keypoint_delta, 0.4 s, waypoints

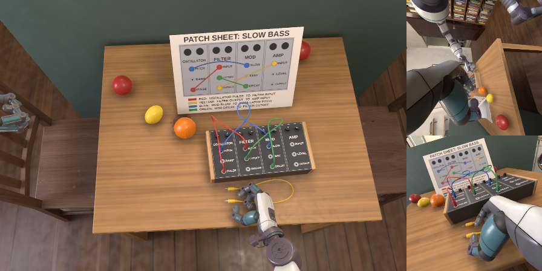R 109 1138 194, -65 70 29, 41 0 91, 12, tips 24 35 133, 26 81 136, 9 55 93. L -516 904 418, 60 64 48, -63 0 78, 12, tips 24 -35 133, 26 -81 135, 9 -55 93. Base. Camera 1154, 0 94 35, 100 0 0

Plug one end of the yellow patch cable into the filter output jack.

R483521504504502507501502498t500500500i500500500m500500500 L500500500t500500500i500500500m500500500 B500500500
